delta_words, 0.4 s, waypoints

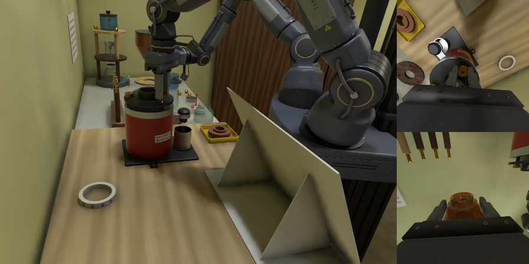R -164 208 1091, -85 0 -53, 53 0 -85, 79. L -87 251 785, 0 100 0, -39 0 -92, 23. Base. Camera 470, 3 42 91, 100 -7 0

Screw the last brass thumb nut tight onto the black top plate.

R right 0 tipaway 0 close 2 L down 9 tipaway 0 close 4 B500500500
